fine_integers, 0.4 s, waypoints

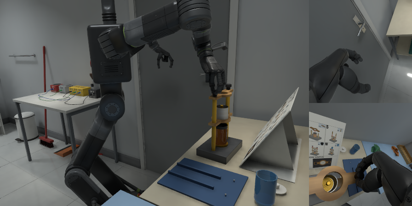R 405 -263 307, 1 0 -100, 10 -99 0, 17, tips 11 30 123, 24 59 124, 7 66 126, -10 41 57, -21 41 52. L 326 427 344, 0 0 -100, -100 -10 0, 70, tips 15 -4 124, 24 -89 126, 6 -90 126, -10 -40 66, -22 -39 59. Base. Camera 41 -1089 503, 12 96 -27, 99 -14 -5
40504,-26270,30666,-31368,-1625,-132,1724,1110,2987,12334,2393,5856,12427,652,6566,12627,-955,4078,5737,-2147,4084,5194,32610,42693,34352,23295,-21076,37,7022,1486,-410,12436,2382,-8889,12586,616,-8975,12568,-1020,-3995,6600,-2151,-3906,5940,0,0,0

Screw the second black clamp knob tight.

40164,-26381,30590,-31428,-406,-92,0,1881,5442,11545,2141,4917,12085,504,4726,11937,-1051,4291,5576,-2157,4206,5039,32501,42639,34415,23297,-21080,48,7052,1490,-417,12437,2380,-8905,12586,615,-8990,12570,-1023,-3998,6542,-2125,-3909,5945,-4,18,-3
